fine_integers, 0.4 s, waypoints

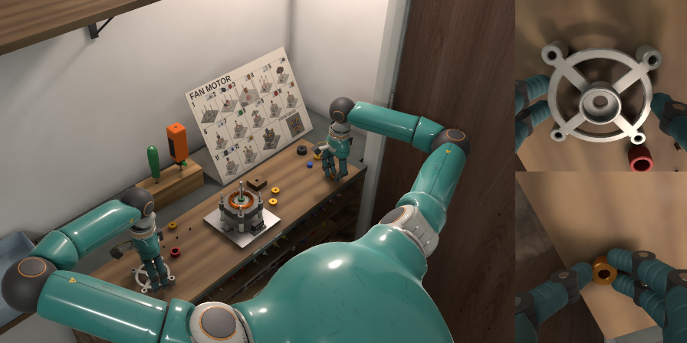R 500 -412 37, 3 0 -100, 99 -13 3, 12, tips 0 -15 145, 12 13 146, -12 16 146. L 461 207 41, 0 0 -100, 100 -6 0, 79, tips 0 49 145, 12 -48 147, -12 -48 147. Base. Camera -371 440 1046, 64 -42 -64, -56 -83 -1
49964,-41151,3706,23473,20543,303,1226,0,-1498,14525,1151,1298,14620,-1152,1577,14647,46076,20721,4096,-22862,-21525,-56,7933,0,4856,14548,1151,-4776,14677,-1152,-4799,14653,0,0,0

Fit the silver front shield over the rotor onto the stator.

49963,-41164,3712,23474,20543,304,0,0,-598,14200,1151,772,14405,-1151,812,14440,46681,17297,8556,-22548,-21859,-48,6445,0,3265,14438,1152,-3572,14664,-1151,-3593,14641,3,1,1
